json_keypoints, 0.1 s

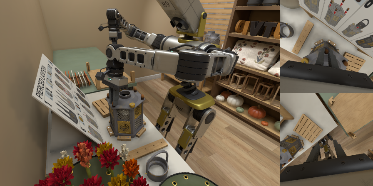R 307 -349 314, 0 0 -100, -48 -88 0, 45. L 481 51 198, 15 5 -99, 30 -95 0, 14. Base. Camera 654 588 546, -43 -76 -48, -87 49 0
{"right": {"points": [307.2, -349.8, 433.7, 323.0, -320.7, 313.9, 291.6, -377.9, 313.5]}, "left": {"points": [463.9, 45.0, 316.4, 486.4, 34.4, 197.8, 476.2, 66.7, 197.8]}, "base": [0.0, 0.0, 0.000]}

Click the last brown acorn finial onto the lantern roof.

{"right": {"points": [307.2, -349.9, 433.4, 323.0, -320.7, 313.6, 291.6, -377.9, 313.3]}, "left": {"points": [463.9, 44.9, 316.4, 488.6, 27.8, 197.7, 474.1, 73.5, 197.8]}}
